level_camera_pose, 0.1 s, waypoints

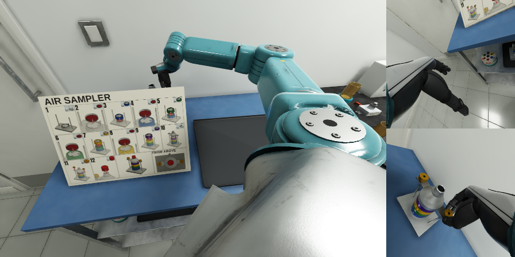R -118 358 592, 1 100 -1, -51 1 86, 18, tips 14 31 124, 21 64 125, 3 64 125. L -353 468 -58, 5 100 -4, 79 -6 -61, 96, tips 15 12 123, 21 -106 124, 4 -106 125. Base. Head -53 46. Camera 1360, 0 72 70, 100 0 0
R470590398501600499449501586018t500500500i500500500m500500500 L412617236505600496579494439096t500500500i500500500m500500500 B500500500 E500500

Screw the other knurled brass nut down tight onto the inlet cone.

R470589399500600500509500600004t502514495i499490497m500497499 E503500
